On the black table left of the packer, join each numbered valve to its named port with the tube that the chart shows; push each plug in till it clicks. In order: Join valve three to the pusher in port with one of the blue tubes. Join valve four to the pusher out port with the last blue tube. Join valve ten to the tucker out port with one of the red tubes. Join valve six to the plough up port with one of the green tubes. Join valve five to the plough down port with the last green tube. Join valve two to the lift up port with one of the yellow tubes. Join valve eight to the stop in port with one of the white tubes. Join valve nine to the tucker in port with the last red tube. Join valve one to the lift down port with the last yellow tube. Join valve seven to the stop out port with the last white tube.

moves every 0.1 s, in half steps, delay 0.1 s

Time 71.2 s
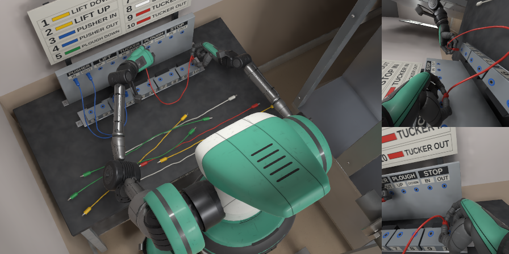C566 R523847478425565488474489596002t518534606i518558608m506546562r490544555l478542550e616823392 L474834467478573565414517453002t518466607i518443609m506455562r489457556l478458551e466809343

Rm500500501 Lt501488493
Lm500500501l501501501
hold
Li497511492r500500501
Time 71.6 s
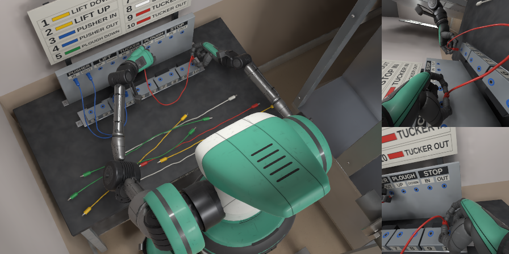C566 R524847478425566488474489596002t518534606i519558608m506546562r490544555l478542550e616823392 L474834467478573565414517452001t518465606i524444608m506454561r490456555l478457550e466809343

hold
hold
hold
hold
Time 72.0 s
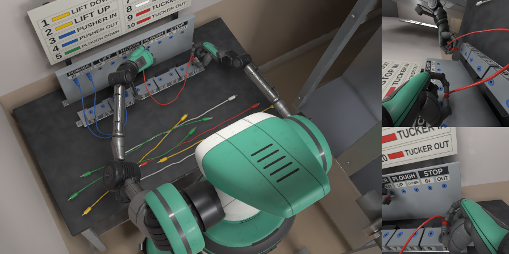C566 R524847478426566488474489596003t518534606i519558608m506546563r490544555l478542550e616823392 L474834467478573565414517452000t517465606i527445608m506454562r490457556l478458551e466809343

Lt504489495i494511492m500501500
hold
hold
hold
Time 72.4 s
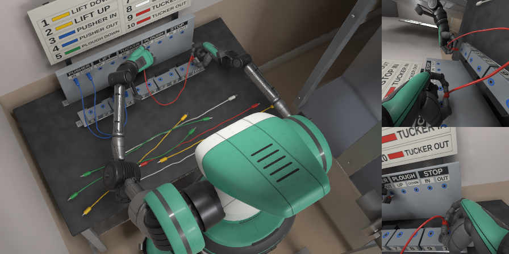C566 R524847478426566488474489596003t518534606i519558608m506546563r490544555l478542550e616823392 L474834467478573565414517452001t518465606i524444608m506455562r490457556l478458551e466809343

hold
hold
Lt504488494i497512492
hold
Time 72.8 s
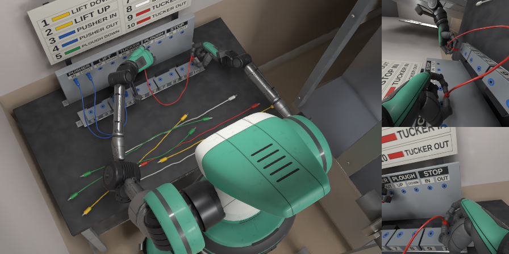C566 R524847478426566488474489596003t518534606i519558608m506546563r490544555l478542550e616823392 L474834467478573565414517452001t519465606i524444608m506455562r490457556l478458551e466809343

R500500500498500499500 L499496502500498500500
R501502498497500498500 L498494503500494500500i500511493
R501504498494500499500 L498494503
R501504498 L498496503500498500500i501510495
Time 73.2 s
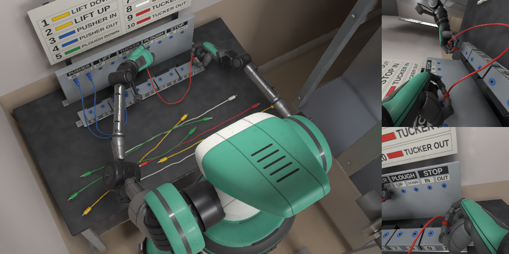C566 R524847478426566487474490596003t518534606i519558608m506546563r490544555l478542550e616823392 L473833467477573564415517451002t521466607i520444608m506455562r490457556l478458551e466809343

R500504500 L497498505
R500506500 L495498504
R500506500 L495498504
R501506498 L495498504
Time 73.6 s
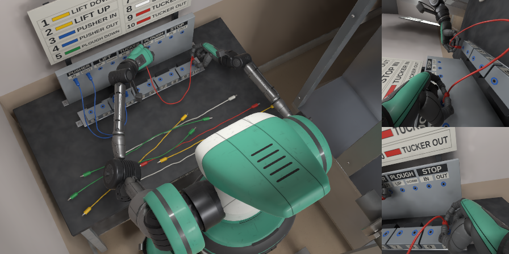C566 R524848478426566486474492596003t518534606i519558608m506546563r490544555l478542550e616823392 L473833468477573564415517450002t522466607i520443608m506455562r490457556l478458551e466808344

R503508499 L494498506t500487492i501511493
R502510501 L493498508t499484490i501514491
R502510501 L492498509t499482489i501516490
Rt502513492i502489493r500500501 Lt499480487i501518488
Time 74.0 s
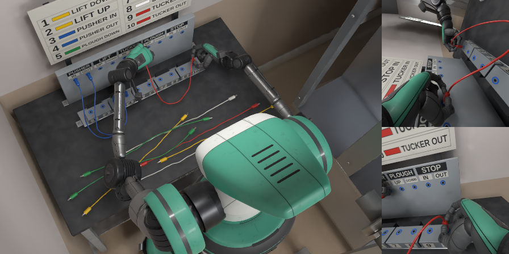C566 R524849478426566486474492596003t519534606i519558608m506546563r490544555l478542550e616823392 L473832468477573564415517450002t523466607i521443608m506455562r490457556l478458551e467807345

Rt501515491i502487492 Lt499478485i502520486
Rt501518489i502485490 Lt499476484i504521485
Rt502520488i502483489 Lt499476483
Rt502522486i503481487
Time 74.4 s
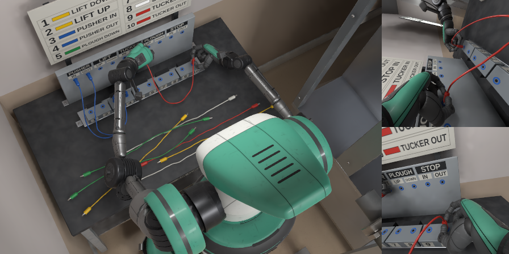C566 R525850478426566486474492596002t519534606i520558607m506546563r490544556l478542550e616823392 L473832469477573564415517450001t524465607i519444608m506455562r490457556l478458551e467807345

Rt503523484i504480486
R497504501t502523484
hold
hold
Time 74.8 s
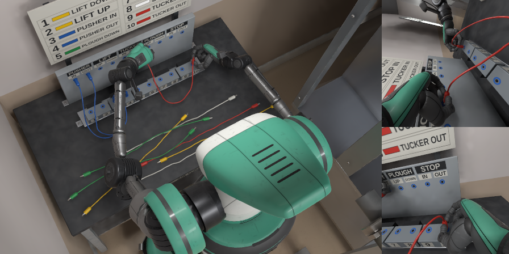C566 R525850478426566486474492596002t520534606i518557607m506546563r490544556l478542550e616823392 L473832469477573564415517450001t525465607i519443608m506455562r490457556l478458551e467807346

R497506501 L495502497t497477483
R500508500t501518488i503484490 L499504490
R500508500t500507497i501494497 L502504489
Rt500499500i499500500 L505500491t496480486i504518488r500500499
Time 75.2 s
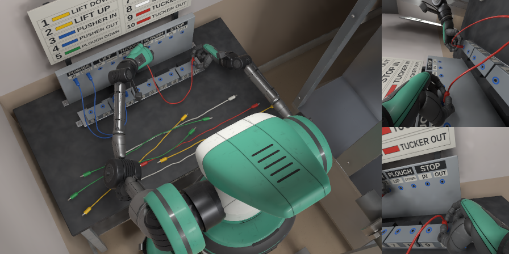C566 R524850478426566486474492596002t520534606i519557607m506546563r490544556l478542550e616823392 L473833468476573564415517450001t524465607i518444608m506455562r490457556l478458551e466808344

R498502499t499498500i499501500 Lt495484489i503514491m500499499r500499498l500499499
R498498499t500497500i500502500 Lt494489492i502510494
R497494498t500497500i500503500 L500500500
R498492499t500498500 Lm500500501r500501501l500501501
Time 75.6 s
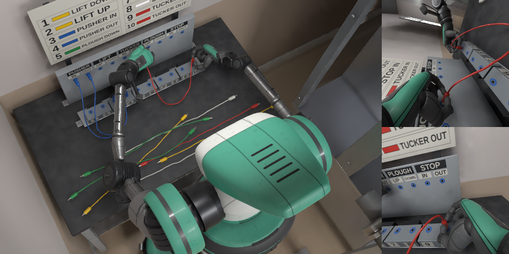C566 R524851478426566486474492596005t520532606i518559607m506546563r490544556l478542550e616823392 L473833467476573564415517450002t521465607i518443609m506454562r490456555l478457550e466809343

R498488499t499500500i500502500m500499503r500498502l501499502
R500484500t498501500m500499506r500499503l501498505
R500482500r500498506l500498504
R500484500m500500506l500498506 Lt502489495i503512493l501500500
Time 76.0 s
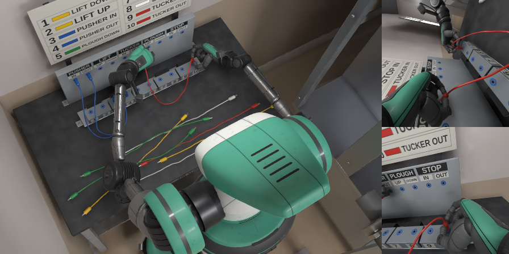C566 R524848478426566486474492596007t519531606i518561607m506545566r490542558l478541552e616823392 L473833467477573564415517450002t517465606i518442609m506454562r490457556l477458551e466809343

R500488500t499500500m500500505
Rm500500502r500500502l501500504
Rm500500502r500500502l501500502
Rr500500502
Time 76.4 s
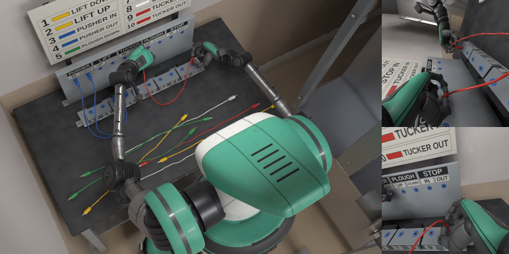C566 R524846478426566486474492596007t518532606i518562608m506544572r490541563l479539559e616822393 L473833467477573564415517450000t516464605i524443609m506454562r490457556l478458551e466809343

Rm500500502r500500502 L500500500500498500500
L499500502499488497500
R499500502503500499500t500503500i500498500m500499501r500499502 L499502502498480496500t503491495i496512492
Rt500505500i500495500m500499501r500499501 L498500503497486498500
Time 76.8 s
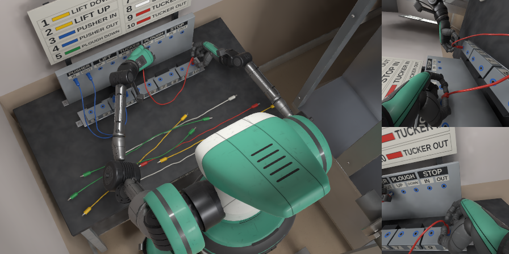C566 R524846478426566486474492596006t518532606i518562608m506544573r490541565l479539559e616822393 L473833467474574562418517445000t516464605i524443609m506454562r490457556l478458551e467810343

R501500503500500500500 L498498503
Ri501495500 L497498505t505490495i494510492
Rt500502500i501495500 L496500507
R500504500i501495500 L494498506
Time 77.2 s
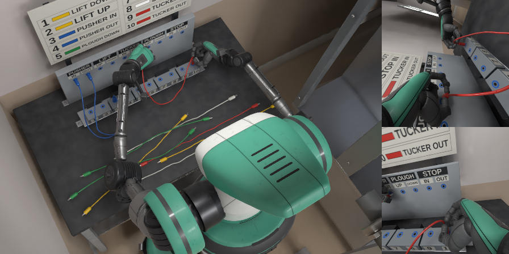C566 R524846478426566486474492596000t518536607i519557608m506543574r490540566l479539559e616822393 L473833468472575560421517441000t516464605i525444608m506454562r490457556l478458551e467809344

R500508500t500502500i500495500 L493498505t503488494
R500512500t499503500i500495499 L494498506t501485492i503513492
R500516500t499504500 L496498507t500483490i503515491
R500524500t499499500i500499500 L494498506t500481488i504517489
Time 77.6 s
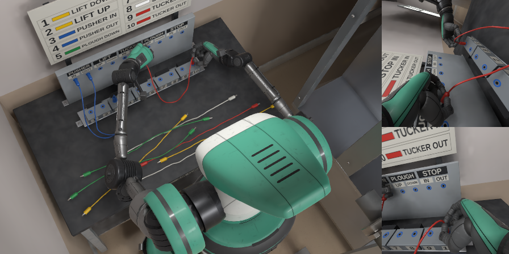C566 R524847478426566486474491596000t518538606i519552608m506543574r490540566l479539559e616822393 L472833468472575560421517442002t521465606i519443607m506454562r490457556l478458551e467808345

R498530499t500508495i502491494m500500499r500500499l500501499 Lt500479486i504519487
R499534497t501517489i504484488m500500497r500500497l500500498 Lt500477485i505521485
R498534499t502523484i505479483l501500497
R500530500t502523485m500500497r500500497l501500497
